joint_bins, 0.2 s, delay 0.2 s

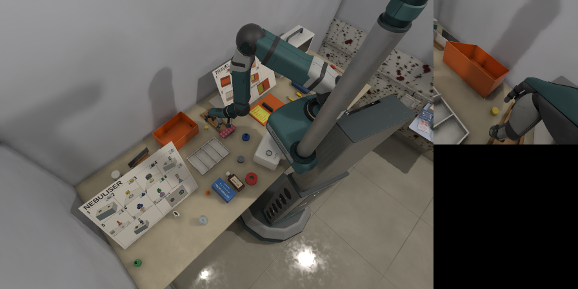R joints -42 65 123 -54 14, 390 324 871, 3 22 -97, 85 50 14, 38, tips 15 10 124, 15 83 125, 6 43 74. Torso joints 818. Base. Camera -277 604 1904, 45 -21 -87, -41 -91 1

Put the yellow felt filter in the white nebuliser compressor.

132 126 128 130 153 101 128 128 128 128 128 128 128 128 128 128 128 128 128
